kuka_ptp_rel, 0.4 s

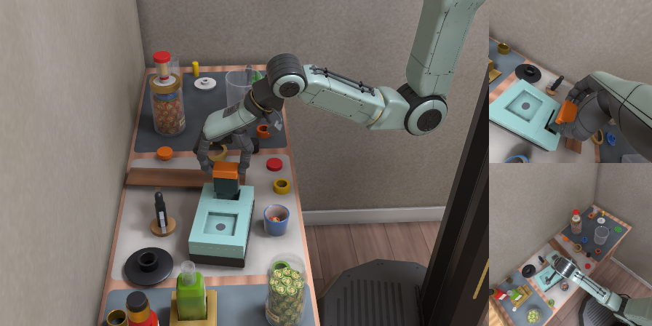R joints -22 -3 123 -14 -84 20, 514 147 157, 2 0 -100, 100 -1 2, 49, tips 20 20 148, 31 88 150, 9 88 150, -14 52 67. Torso joints 743. Base. Camera 337 1094 967, 11 -76 -64, -99 -13 -1

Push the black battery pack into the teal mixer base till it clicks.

PTP_REL {A1 0.38, A2 -1.79, A3 -2.47, A4 0.36, A5 5.28, A6 -0.01}
GRIP(34.8)
